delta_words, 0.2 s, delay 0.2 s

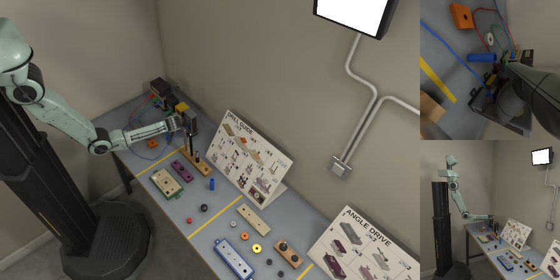R -135 1318 1172, 58 75 32, -64 17 75, 0, tips 24 41 128, 25 67 131, 8 55 75, -13 52 67. Base. Camera 1379, 0 77 64, 100 0 0

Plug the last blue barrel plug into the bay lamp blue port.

R right 1 near 2 tipaway 0 close 1t501520490i503480488m500499499r500500500 B500500500
